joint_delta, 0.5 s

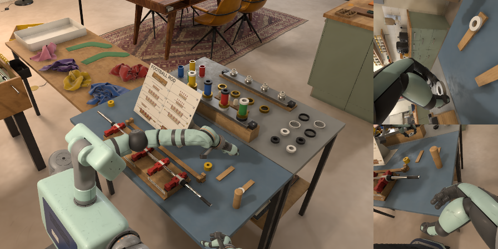R joints -17 68 40 133 135 -83 81, 329 -291 112, -22 82 -52, 91 -3 -42, 39, tips 13 13 104, 20 65 105, 6 65 105. L joints 96 15 -55 53 64 -66 0, 714 -72 112, 56 27 -78, -43 90 0, 15, tips 13 -19 105, 13 -56 105, 5 -38 53. Torso joints 187. Base. Camera -112 -648 1089, 53 56 -64, 73 -69 0

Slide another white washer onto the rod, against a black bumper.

R500500501500500500500506t500489501i497513501m498482487 L503499501496502499498485t501489498i502511497m500500500 B500500500
